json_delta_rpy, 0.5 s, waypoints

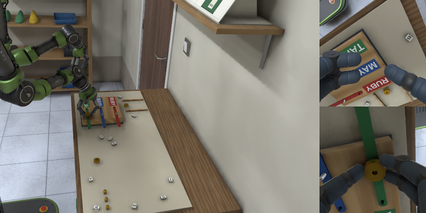R 432 126 77, -1 0 -100, -99 11 1, 19, tips 0 -18 144, 12 17 145, -12 20 146. L 413 364 217, 3 -1 -100, 61 79 1, 26, tips 0 22 129, 12 -21 131, -12 -21 131. Base. Camera 344 -1264 957, 28 82 -51, 96 -27 10

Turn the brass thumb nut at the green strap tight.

{"right": {"position": {"x": -3.9, "y": 0.6, "z": -0.2}, "rotation": {"roll": 0.0, "pitch": -0.2, "yaw": -65.3}, "grip": 0.03, "thumb": {"thumb_x": 0.0, "thumb_y": 9.1, "thumb_z": -2.9}, "index": {"index_x": 0.0, "index_y": -4.7, "index_z": -1.1}, "middle": {"middle_x": 0.0, "middle_y": -7.5, "middle_z": -2.1}}, "left": {"position": {"x": -0.1, "y": 0.6, "z": -0.3}, "grip": 0.21, "thumb": {"thumb_x": 0.0, "thumb_y": 0.8, "thumb_z": 0.2}, "index": {"index_x": 0.0, "index_y": -0.1, "index_z": -0.1}, "middle": {"middle_x": 0.0, "middle_y": -0.1, "middle_z": -0.1}}}
